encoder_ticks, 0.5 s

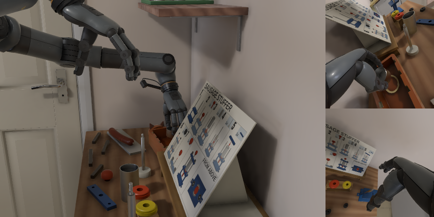R joints 86 49 -61 125 65 -98 90, 505 14 440, 0 0 -100, 100 0 0, 96, tips 17 -13 122, 29 106 123, 6 107 125, -18 107 121. L joints 28 63 -20 54 104 -73 -77, 545 538 117, -1 -1 -100, -59 81 0, 41, tips 17 -16 123, 26 -73 124, 6 -75 125, -14 -67 121. Torso joints 756. Base. Camera 764 -657 588, -20 93 -31, 98 20 -1
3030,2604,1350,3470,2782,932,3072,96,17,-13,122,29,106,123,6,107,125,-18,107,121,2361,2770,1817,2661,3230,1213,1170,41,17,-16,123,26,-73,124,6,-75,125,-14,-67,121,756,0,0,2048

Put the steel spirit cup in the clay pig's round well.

3029,2604,1350,3469,2782,932,3072,96,17,-13,122,29,106,124,6,107,125,-18,107,121,2344,2749,1826,2642,3221,1253,1121,27,18,-29,122,25,-65,123,6,-68,123,-15,-67,121,756,0,0,2048
